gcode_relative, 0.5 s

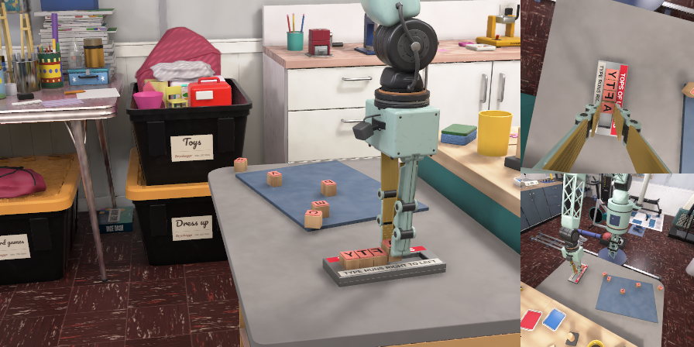R 853 -20 769, 0 0 -100, -11 99 0, 31. Base. Camera 466 -1060 1225, 14 95 -29, 99 -15 -2

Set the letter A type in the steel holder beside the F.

G91 G1 X-1.7 Y-0.4 Z-11.7 A0.0 B0.0 C0.0 S26.0
